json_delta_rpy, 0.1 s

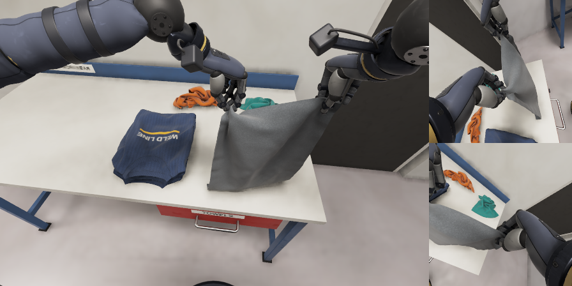R 488 -188 1211, 5 -1 -100, 100 -2 5, 0, tips 12 37 125, 21 51 126, 4 51 126, -13 47 122, -28 49 109. L 493 13 1189, 3 -5 -100, -43 90 -5, 0, tips 16 -43 123, 22 -59 127, 4 -56 125, -12 -50 122, -27 -53 110. Base. Head 6 49. Camera 128 8 1473, 66 7 -75, 10 -100 0

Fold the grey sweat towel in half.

{"right": {"position": {"x": 4.1, "y": -0.1, "z": 9.5}, "rotation": {"roll": 0.3, "pitch": 0.0, "yaw": 0.0}}, "left": {"position": {"x": 4.3, "y": 0.1, "z": 7.4}}}
